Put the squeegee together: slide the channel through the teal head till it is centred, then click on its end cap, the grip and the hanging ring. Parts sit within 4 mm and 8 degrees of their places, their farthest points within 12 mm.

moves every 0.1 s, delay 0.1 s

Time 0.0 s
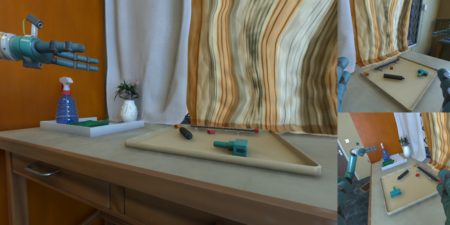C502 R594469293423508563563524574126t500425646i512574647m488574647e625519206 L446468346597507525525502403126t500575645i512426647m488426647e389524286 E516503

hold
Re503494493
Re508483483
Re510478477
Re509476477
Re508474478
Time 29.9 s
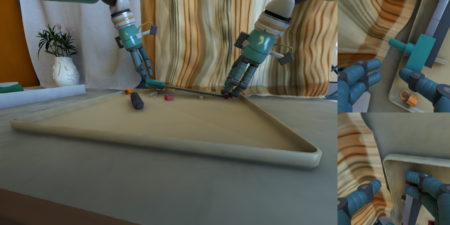C516 R543513356475584548471541413035t500473646i512525646m488525646e620470287 L484506374531591528505528404026t500517642i512474646m488474646e412465308 E500516

Ri500503501m500508502 L538504488t500522505
Rm500509502 L537503488t500522504
Ri500504502 L534503489t500522504
Rm500509503 L529503490t500521504
L525503492t500520503
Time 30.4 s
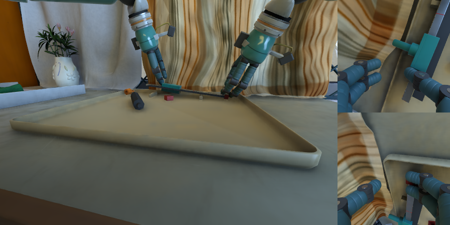C517 R543512356475584548471541413036t500473646i512525646m488525646e620470287 L495507370530591528505528404035t500526645i512474646m488474646e418465311 E500516

L520502493t500519503
Ri500504502 L516502494
hold
hold
hold
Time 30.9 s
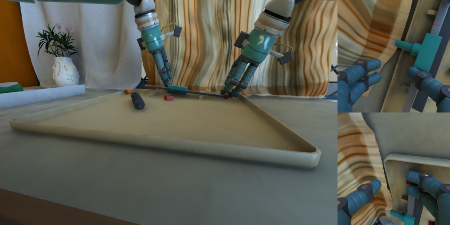C516 R543512356475584548471541413036t500473646i512525646m488526647e620470287 L498508369530591528505528404038t500529646i512474646m488474646e420465311 E500516

Ri500505501 Lt500516501
Lt500515501
Lt500514501
Ri500505502
Rm500509502 Lt500513502
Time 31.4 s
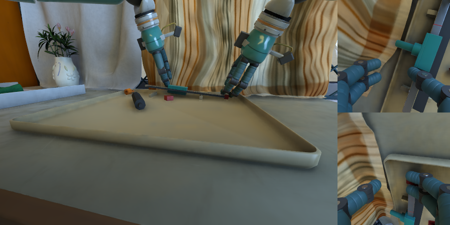C517 R543512356475584548471541413036t500473646i512525646m488526647e620470287 L498508369530591528504528404038t500529645i512474646m488474646e420465311 E500516

Lt500512502
Lt500511502
Ri500506502
Lt500510502
hold
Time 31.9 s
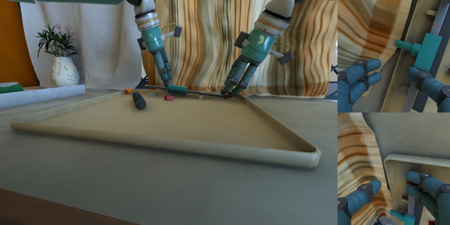C516 R543512356475584548471541413036t500473646i512526647m488526647e620470287 L498508369530591528504528404037t500528645i512474646m488474646e420465311 E500516

Lt500510502
Lt500509502
hold
hold
Rm500508502 L512501496
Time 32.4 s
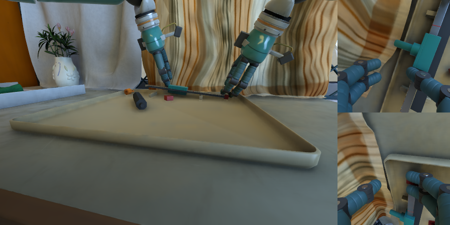C516 R543512356475584548471541413036t500473646i512526647m488526647e620470287 L498508369530591528505528404036t500527645i512474646m488474646e420465311 E500516

L513501496
L515501495t500510501
Ri500506501 L517501495
L518501494t500511502
Ri500507502 L519502494
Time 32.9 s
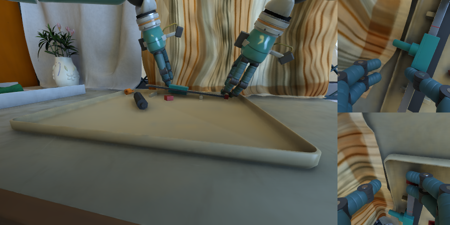C516 R544512356475584548471541413036t500473646i512526646m488526647e620470287 L499508369530591528505528404033t500524644i512474646m488474646e421465311 E500516

L519502494t500513503
L518501494t500514503
hold
Lt500515503
hold
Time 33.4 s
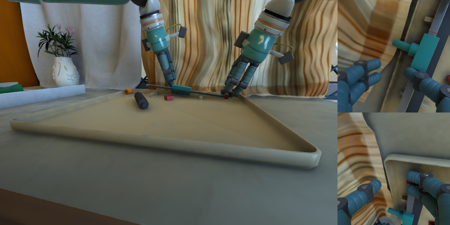C516 R544512356475584548471541413037t500473646i512526646m488526647e620470287 L501508369530591528505528404033t500524644i512474646m488474646e422465312 E500516

hold
Lt500516503
Lt500516504
Lt500516504
Lt500516503
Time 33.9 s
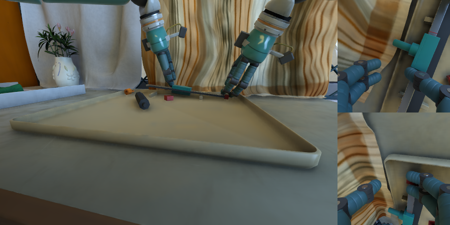C517 R544512356475584548471541413037t500473646i512526647m488526647e620470287 L501508369530591528505528404034t500525645i512474646m488474646e422465312 E500516

hold
hold
hold
hold
hold
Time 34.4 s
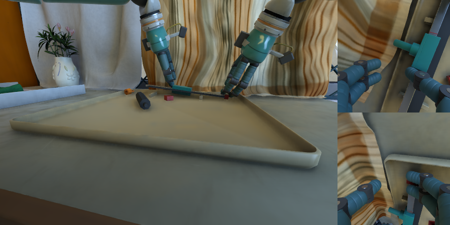C516 R544512356475584548471541413037t500473646i512526647m488526647e620470287 L501508369530591528505528404035t500525645i512474646m488474646e422465312 E500516

hold
Lt500516502
hold
hold
hold
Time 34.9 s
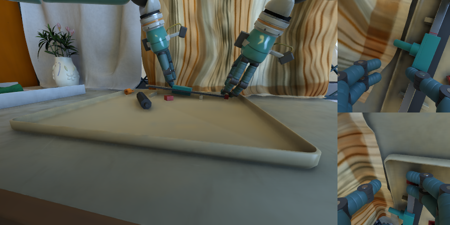C516 R544512356475584548471541413037t500473646i512526647m488526647e620470287 L501508369530591528505528404035t500526645i512474646m488474646e422465312 E500516

Rm500507501 L514501495
Ri500507502
L514501495
L515501495
hold
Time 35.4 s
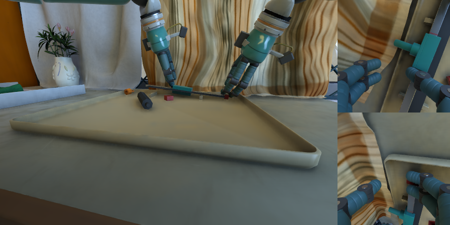C517 R544512356475584548471541413037t500473646i512526646m488526647e620470287 L502508369530591528505528404036t500526645i512474646m488474646e422465312 E500516

hold
hold
Lt500514502
hold
hold
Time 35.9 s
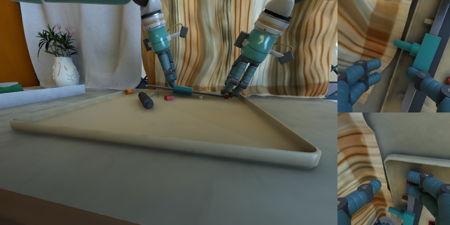C516 R544512356475584548471541413037t500473646i512526646m488526647e620470287 L502508369530591528504528404035t500526645i512474646m488474646e423465312 E500516

hold
hold
Ri500508502
hold
hold
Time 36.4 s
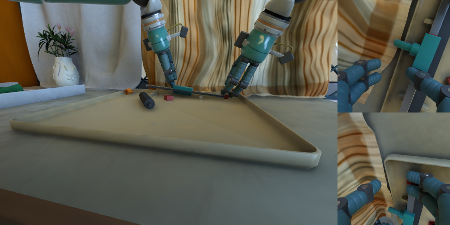C517 R544512356475584548471541413037t500473646i512526646m488526647e620470287 L502508369530591528504528404035t500526645i512474646m488474646e423465312 E500516

Rm500506502
hold
L513501495
Lt500514502
hold
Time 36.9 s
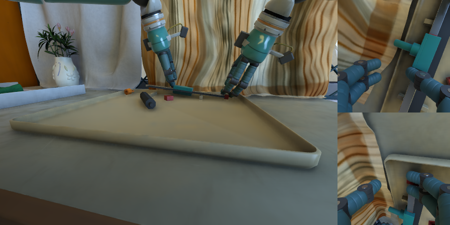C516 R544512356475584548471541413037t500473646i512526646m488526647e620470287 L502508368530591528504528404035t500526645i512474646m488474646e423465312 E500516

hold
L513501495
Lt500513503
hold
hold
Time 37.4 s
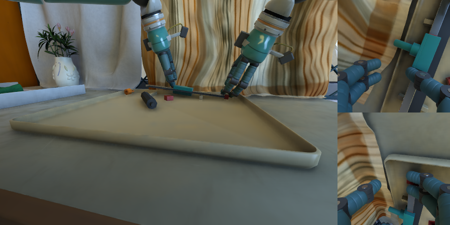C516 R544512356475584548471541413037t500473646i512526646m488526647e620470287 L502508368530591528505528404035t500526645i512474646m488474646e422465312 E500516

hold
hold
Rm500505501
hold
hold
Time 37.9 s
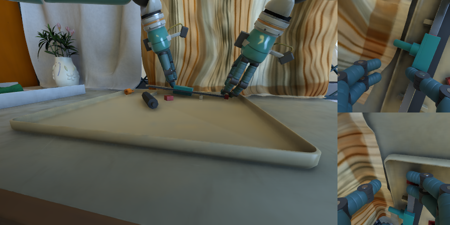C516 R544512356475584548471541413037t500473646i512526646m488526647e620470287 L502508368530591528505528404035t500526645i512474646m488474646e422465312 E500516

hold
hold
Lt500514502
hold
hold
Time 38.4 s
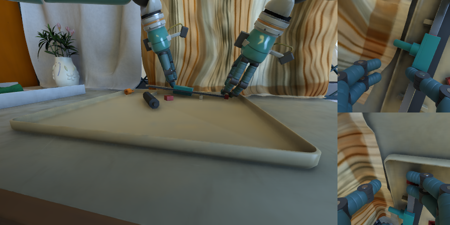C516 R544512356475584548471541413037t500473646i512526646m488526647e620470287 L502508368530591528505528404035t500526645i512474646m488474646e423465312 E500516

hold
hold
hold
hold
hold
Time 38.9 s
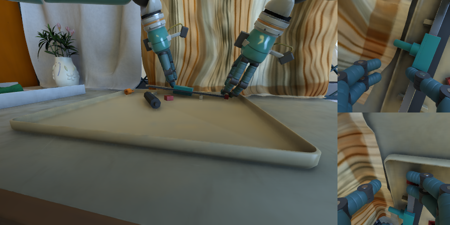C516 R544512356475584548471541413037t500473646i512526646m488526647e620470287 L502508368530591528505528404035t500526645i512474646m488474646e423465312 E500516

hold
hold
hold
hold
hold
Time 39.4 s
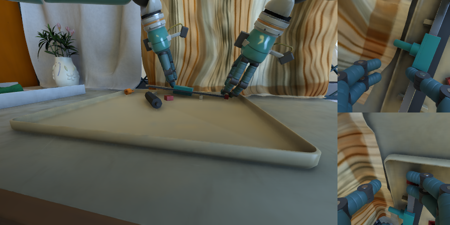C516 R544512356475584548471541413037t500473646i512526646m488526647e620470287 L502508368530591528505528404035t500526645i512474646m488474646e423465312 E500516

Rm500504502
hold
hold
hold
Ri500508503
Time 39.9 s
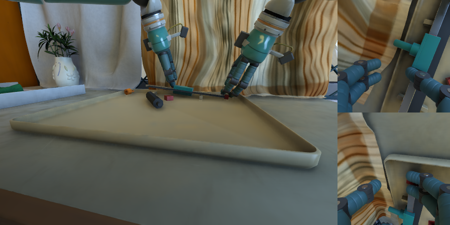C516 R543512356475584548471541413036t500473646i512526646m488526647e620470287 L502508368530591528505528404035t500526645i512474646m488474646e423465312 E500516

hold
Rm500505501
Ri500509502
hold
hold
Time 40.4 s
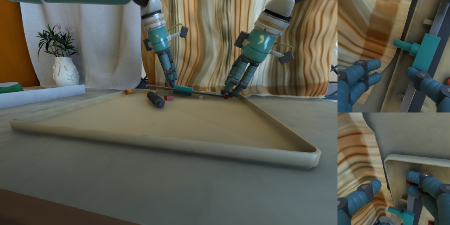C516 R544512356475584548471541413036t500473646i512526647m488526647e620470287 L502508368530591528505528404035t500526645i512474646m488474646e423465312 E500516

hold
Ri500509502
hold
Lt500513502
hold
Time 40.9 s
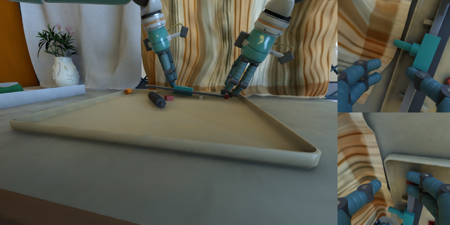C516 R544512356475584548471541413037t500473646i512526647m488526647e620470287 L502508368530591528505528404035t500526645i512474646m488474646e423465312 E500516

hold
Ri500509502
hold
hold
Rm500504501
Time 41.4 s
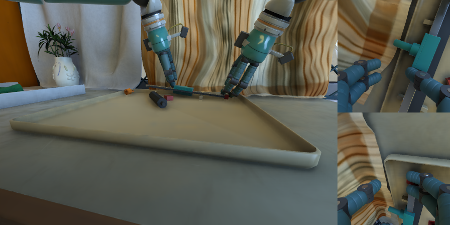C516 R543512356475584548471541413037t500473646i512526647m488526647e620470287 L502508368530591528505528404035t500526645i512474646m488474646e423465312 E500516

hold
hold
hold
Ri500510502
hold
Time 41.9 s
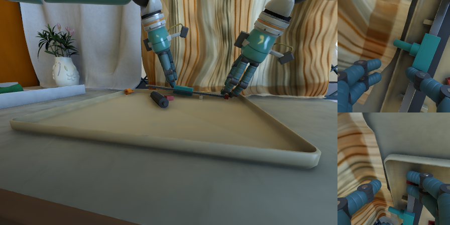C516 R543512356475584548471541413037t500473646i512526647m488526647e620470287 L502508368530591528505528404035t500526645i512474646m488474646e423465312 E500516

hold
hold
hold
hold
Rm500504500
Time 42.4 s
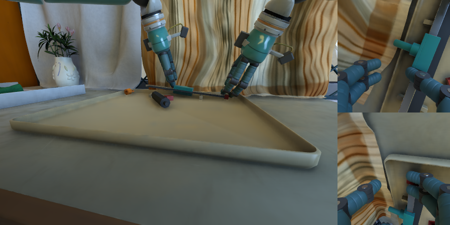C516 R543512356475584548471541413037t500473646i512526646m488526647e620470287 L502508368530591528505528404035t500526645i512474646m488474646e423465312 E500516

hold
hold
hold
Rm500503501
hold
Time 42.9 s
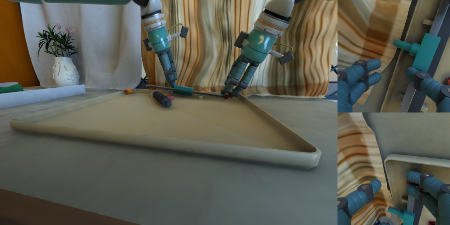C517 R543512356475584548471541413037t500473646i512526646m488526646e620470287 L502508368530591528505528404035t500526645i512474646m488474646e423465312 E500516

hold
Rm500503502
Lt500514503
Ri500510503
hold
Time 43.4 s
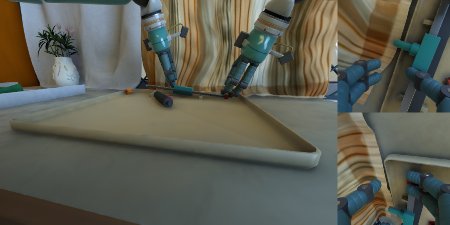C516 R543512356475584548471541413037t500473646i512526646m488526647e620470287 L502508368530591528505528404035t500526645i512474646m488474646e423465312 E500516

hold
hold
hold
Lt500513502
hold
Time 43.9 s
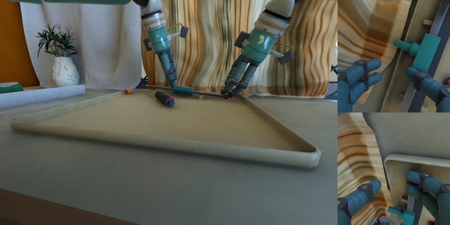C516 R543512356475584548471541413036t500473646i512526647m488526647e620470287 L502508368530591528505528404035t500526645i512474646m488474646e423465312 E500516

L511501496
L510501496
L507501497
L503500498
L501498499
L500496500t500509501
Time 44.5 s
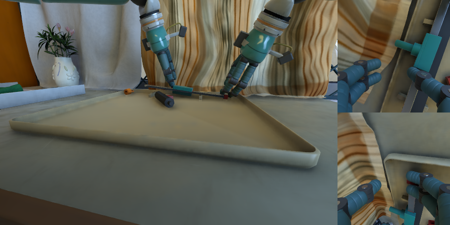C516 R543512356475584548471541414037t500473646i512526647m488526647e620470287 L501508368531591528505528404040t500531646i512474646m488474646e421465311 E500516

R493502501m500503500 L500492499t500498500i500501500m500502500e499493500
L502487499500498499500t500489498i500505499m500506499
R495502500m500502500 L502485496499493499500t500481495i500511497m500511497
Ri500506501 L501487491497487498500t500480493i500514496m500513496
L499491487496479498500t500505501i500496501m500495501
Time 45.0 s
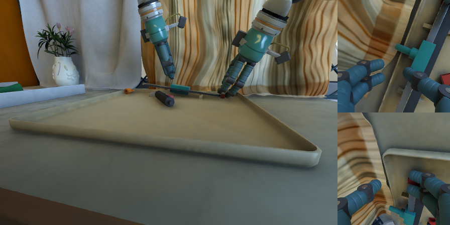C517 R541512356473583549470541414039t500473646i512530648m488527647e619470288 L501501366530591529514525404015t500515642i512483644m488484644e420461311 E500516

R499502500i500504500 L499495483495472498500
Ri500503500m500501501 L499498480494468497500
Ri500502500 L498500479494467497500i500496501
Ri500501500 L498501478494466497500
Ri500500499m500501500 L499500478493465497500
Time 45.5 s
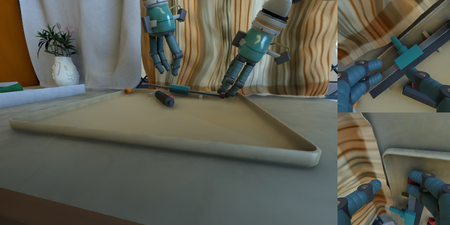C517 R541512356473583549470541414039t500473646i512530648m488527647e619470288 L500500356517593533566514426035t500526645i512475646m488475646e421457311 E500516

Rm500501500 L499500478493465497500
Ri500499499 L498500479493466498500
Ri500498499 L499500479493466498500
L499500479494465497500e510492501
Ri500498500 L499501479494466497500e508495501
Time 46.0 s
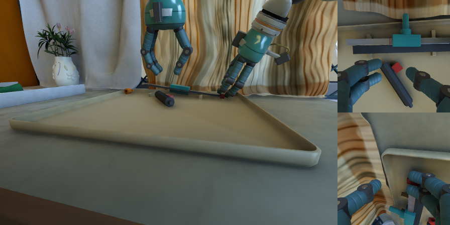C517 R541512356473583549470541414038t500473646i512528646m488526646e619470288 L499500344502596527598504480035t500527645i512475646m488475646e425454311 E500516

Ri500498500e500498500 L498501479493467497500e507498501
Ri500498500 L498503482494471498500
Ri500498500 L499506487496477498500
L499510491497484499500
Ri500498500 L500510495498492499500
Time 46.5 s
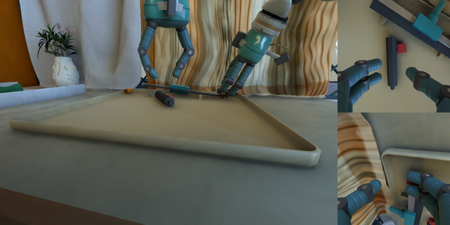C517 R541512356473583549470541414036t500473646i512526646m488525646e619470288 L498503335495598518596500527035t500527645i512475646m488475646e428455312 E500516

Rm500503501 L500509498499497500500
L500506500
L500503500
hold
Ri500500501
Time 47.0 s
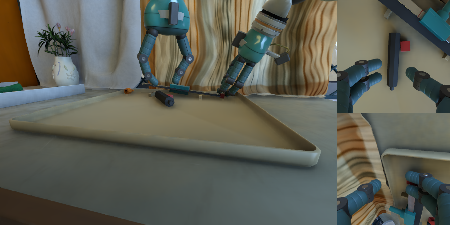C517 R541512356473583549470541414036t500473646i512525647m488526647e619470288 L498505334495598517596500529035t500527645i512475646m488475646e428456312 E500516

Ri500501501m500503501
hold
L500502501
Rm500503501 L500504501
Ri500501500 L500509500
L500514499
L500518500
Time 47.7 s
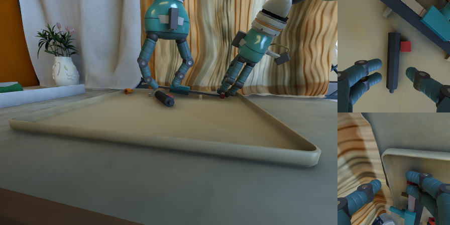C517 R541512356473583549470541414036t500473646i512526647m488526647e619470288 L498509334495598517596500529035t500527645i512475646m488475646e427458312 E500516

L499518500
Ri500501499 L499514500t500492500i500509500m500509500
L500508500t500489500i500511500m500511500
Rm500504501 L500504500t500489500i500511500m500511500
Lt500496499i500503499m500503499
